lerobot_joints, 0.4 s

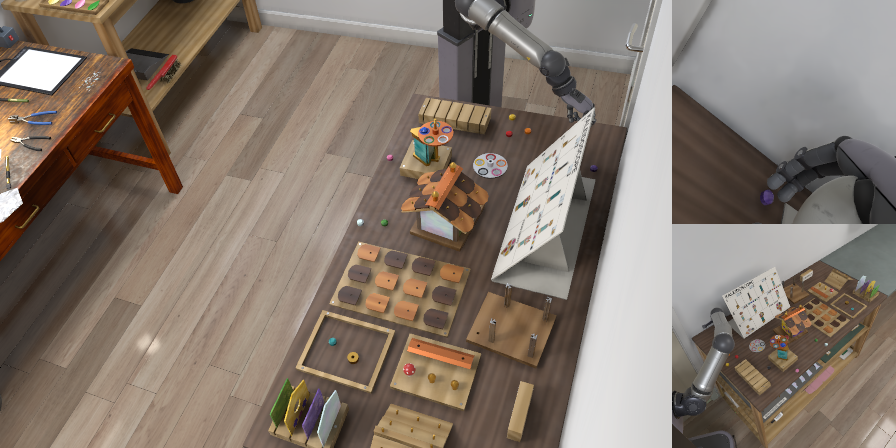R joints 150 39 12 89 -37 -32 -10, 574 -270 114, 0 0 -100, 97 26 0, 28, tips 13 19 104, 20 60 105, 5 60 106, -8 34 56. Torso joints 667. Base. Camera 1417 -1561 1527, -56 30 -77, 61 78 -13
{"j1.pos": 150.1, "j2.pos": 38.9, "j3.pos": 11.9, "j4.pos": 88.8, "j5.pos": -36.5, "j6.pos": -32.4, "j7.pos": -10.3, "grip.pos": 35, "thumb_x.pos": 12.9, "thumb_y.pos": 19.0, "thumb_z.pos": 104.4, "index_x.pos": 20.2, "index_y.pos": 59.6, "index_z.pos": 105.5, "middle_x.pos": 5.5, "middle_y.pos": 59.8, "middle_z.pos": 105.8, "ring_x.pos": -8.3, "ring_y.pos": 33.8, "ring_z.pos": 55.6, "t1.pos": 667.0, "forward.pos": 0.0, "left.pos": 0.0, "turn_left.pos": 0.0}

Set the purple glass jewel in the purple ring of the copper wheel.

{"j1.pos": 137.6, "j2.pos": 38.0, "j3.pos": 18.6, "j4.pos": 76.1, "j5.pos": -33.8, "j6.pos": -34.1, "j7.pos": -15.4, "grip.pos": 35, "thumb_x.pos": 12.8, "thumb_y.pos": 18.5, "thumb_z.pos": 104.3, "index_x.pos": 20.1, "index_y.pos": 59.6, "index_z.pos": 105.5, "middle_x.pos": 5.4, "middle_y.pos": 60.2, "middle_z.pos": 105.7, "ring_x.pos": -8.3, "ring_y.pos": 33.8, "ring_z.pos": 55.7, "t1.pos": 667.0, "forward.pos": -0.2, "left.pos": -0.1, "turn_left.pos": 0.0}
